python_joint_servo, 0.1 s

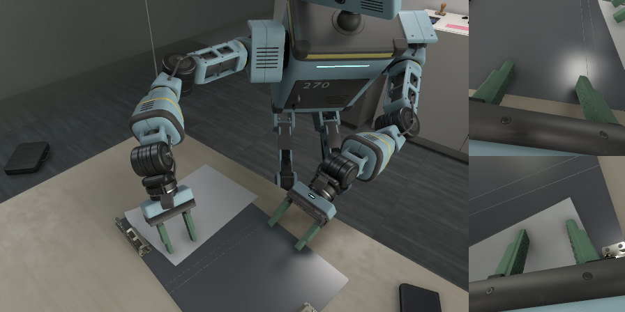R joints -49 123 68 56 -59 55 -41, 678 -504 19, 41 24 -88, 51 -86 0, 50. L joints 97 -17 -62 48 -136 35 2, 665 -254 16, 51 -70 -50, -81 -59 0, 80. Torso joints 265. Camera 1151 -412 645, -78 5 -62, 6 100 0
right.servo_j([-0.849, 2.155, 1.187, 0.982, -1.033, 0.956, -0.711])
right.gripper.move(0.050)
left.servo_j([1.694, -0.291, -1.082, 0.831, -2.375, 0.614, 0.033])
left.gripper.move(0.080)
torso.move(0.265)

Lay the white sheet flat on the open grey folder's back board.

right.servo_j([-0.876, 2.188, 1.199, 0.899, -0.999, 0.982, -0.760])
left.servo_j([1.697, -0.297, -1.082, 0.810, -2.362, 0.615, 0.022])
